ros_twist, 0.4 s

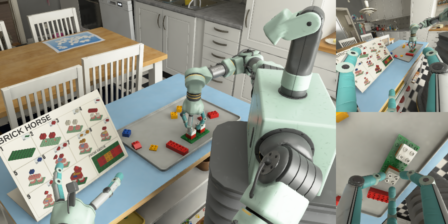R 304 -395 882, 0 0 -100, -82 57 0, 38, tips 0 -25 145, 25 14 146, -24 14 146. L 487 232 1116, 11 -98 -14, -91 -16 38, 142, tips 0 82 147, 71 -41 147, -71 -41 147. Base. Camera 203 729 1676, 15 -83 -54, -98 -19 1

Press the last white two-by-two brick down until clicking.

right_twist: {linear: {x: -0.050, y: 0.032, z: 0.001}, angular: {x: 0.00, y: 0.00, z: 0.00}}
right_gripper: {position: 0.046}
right_thumb: {thumb_x: 0.000, thumb_y: -0.009, thumb_z: 0.003}
right_index: {index_x: 0.000, index_y: 0.000, index_z: 0.000}
right_middle: {middle_x: -0.003, middle_y: 0.003, middle_z: 0.000}
left_twist: {linear: {x: -0.001, y: 0.001, z: 0.000}, angular: {x: 0.00, y: 0.00, z: 0.00}}
left_gripper: {position: 0.142}
left_thumb: {thumb_x: 0.000, thumb_y: 0.000, thumb_z: 0.000}
left_index: {index_x: 0.000, index_y: 0.000, index_z: 0.000}
left_middle: {middle_x: 0.000, middle_y: 0.000, middle_z: 0.000}
cmd_vel: {linear: {x: 0.000, y: 0.000}, angular: {z: 0.000}}
